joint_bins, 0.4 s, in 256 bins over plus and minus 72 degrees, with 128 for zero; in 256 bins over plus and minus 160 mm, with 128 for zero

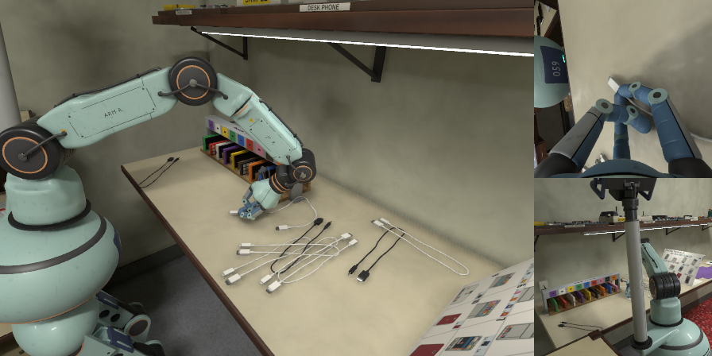R joints 27 57 74 19 86 13, 412 -144 11, -45 54 -71, 47 -54 -70, 11, tips 0 29 102, 7 -3 142, -3 -3 141. Torso joints 287. Base. Camera 2 -806 536, 54 70 -46, 80 -60 1

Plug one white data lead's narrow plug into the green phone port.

127 122 133 129 128 129 30 128 128 128 128 128 128 128 128 128 128 128 128 128
